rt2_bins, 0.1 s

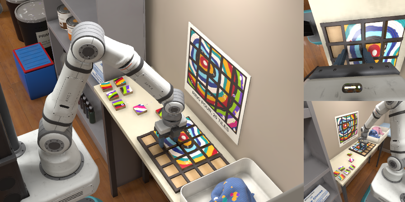R 437 -143 828, -1 11 -99, 100 -2 -1, 52. Camera -172 -1079 2057, 37 64 -68, 87 -50 0

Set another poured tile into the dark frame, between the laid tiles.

0 128 128 132 128 128 128 121
